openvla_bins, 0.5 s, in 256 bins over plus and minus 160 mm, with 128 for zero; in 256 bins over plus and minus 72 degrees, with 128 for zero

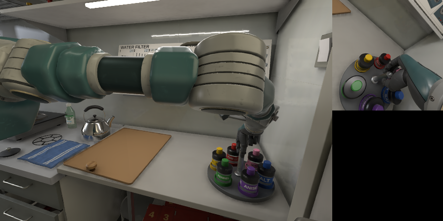R 294 162 630, -1 96 26, 28 -25 93, 15, tips 16 30 124, 24 59 126, 6 62 126, -10 40 61, -22 40 55. Base. Camera 1303, 0 -96 -27

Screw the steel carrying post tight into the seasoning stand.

128 128 128 129 79 115 66 128 126 128 128 136 128 128 132 127 128 128 130 129 127 130 128 128 128
